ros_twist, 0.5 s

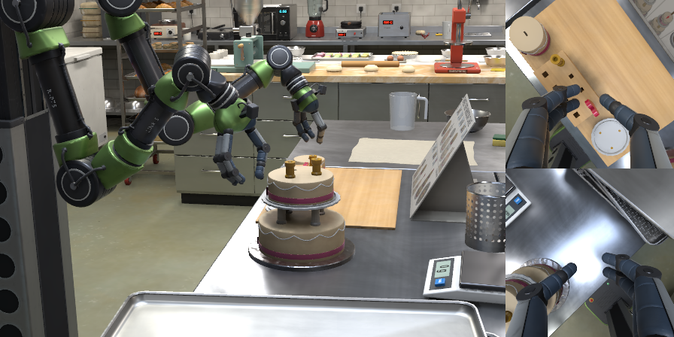R 520 -250 254, 26 -22 -94, -64 -76 0, 36, tips 0 -27 145, 12 26 147, -12 26 146. L 556 436 178, 18 26 -95, 74 -67 -4, 28, tips 0 23 146, 12 -22 147, -12 -22 146. Base. Camera 849 -1681 656, -21 94 -26, 98 21 -2

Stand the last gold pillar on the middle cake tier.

right_twist: {linear: {x: 0.000, y: 0.001, z: 0.000}, angular: {x: 0.00, y: 0.00, z: 0.00}}
right_gripper: {position: 0.037}
right_thumb: {thumb_x: 0.000, thumb_y: 0.000, thumb_z: 0.000}
right_index: {index_x: 0.000, index_y: 0.000, index_z: 0.000}
right_middle: {middle_x: 0.000, middle_y: 0.000, middle_z: 0.000}
left_twist: {linear: {x: -0.025, y: 0.173, z: -0.071}, angular: {x: 0.00, y: -0.03, z: 0.06}}
left_gripper: {position: 0.028}
left_thumb: {thumb_x: 0.000, thumb_y: 0.000, thumb_z: 0.000}
left_index: {index_x: 0.000, index_y: 0.000, index_z: 0.000}
left_middle: {middle_x: 0.000, middle_y: 0.000, middle_z: 0.000}
cmd_vel: {linear: {x: 0.000, y: 0.000}, angular: {z: 0.000}}
